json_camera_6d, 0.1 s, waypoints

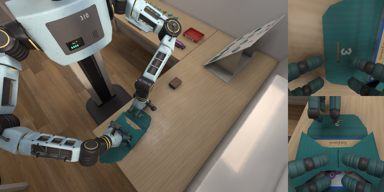R -96 169 655, 43 -14 89, 79 54 -30, 15, tips 19 -16 107, 19 15 106, -19 15 106, -19 -15 106. L -31 85 744, -16 60 78, -61 56 -55, 35, tips 19 26 110, 19 -26 110, -19 -26 110, -19 26 110. Base. Camera 694, 0 -49 -87
{"right": {"position": [-0.096, 0.169, 0.655], "rotation": [0.440, -0.830, -0.343, 0.786, 0.541, -0.300], "gripper": 0.015, "thumb": [0.019, -0.016, 0.107], "index": [0.019, 0.015, 0.106], "middle": [-0.019, 0.015, 0.106], "ring": [-0.019, -0.015, 0.106]}, "left": {"position": [-0.031, 0.085, 0.744], "rotation": [0.775, 0.567, -0.279, -0.612, 0.565, -0.553], "gripper": 0.035, "thumb": [0.019, 0.026, 0.110], "index": [0.019, -0.026, 0.110], "middle": [-0.019, -0.026, 0.110], "ring": [-0.019, 0.026, 0.110]}, "base": [0.000, 0.000, 0.000]}

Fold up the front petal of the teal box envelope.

{"right": {"position": [-0.096, 0.169, 0.657], "rotation": [0.440, -0.831, -0.341, 0.786, 0.540, -0.301], "gripper": 0.017, "thumb": [0.019, -0.018, 0.109], "index": [0.019, 0.017, 0.109], "middle": [-0.019, 0.017, 0.109], "ring": [-0.019, -0.017, 0.109]}, "left": {"position": [-0.031, 0.086, 0.743], "rotation": [0.768, 0.572, -0.287, -0.620, 0.553, -0.556], "gripper": 0.036, "thumb": [0.019, 0.026, 0.110], "index": [0.019, -0.026, 0.110], "middle": [-0.019, -0.026, 0.110], "ring": [-0.019, 0.026, 0.110]}, "base": [0.000, 0.000, 0.000]}
